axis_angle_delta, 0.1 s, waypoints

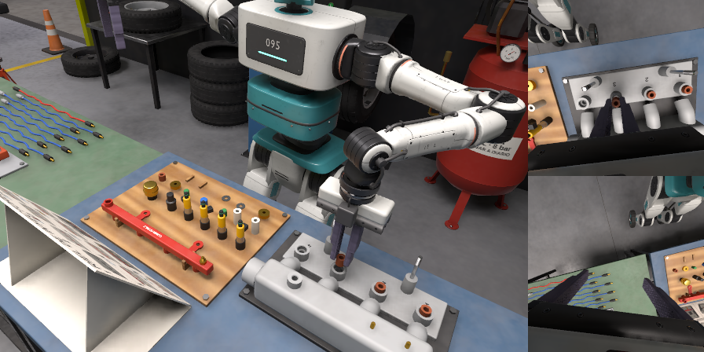R 350 -460 307, 0 0 -100, 26 97 0, 128. L 397 426 73, 0 0 -100, -14 99 0, 19. Base. Camera 897 636 651, -61 -53 -60, -67 74 4

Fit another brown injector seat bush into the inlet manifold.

right position: -0.1 0.0 0.0; rotation: -0.41 0.42 0.81 0.5
left position: 0.1 0.0 -0.1; rotation: -0.99 0.13 -0.08 0.6; gripper: 0.0
base: 0.0 0.0 0.0
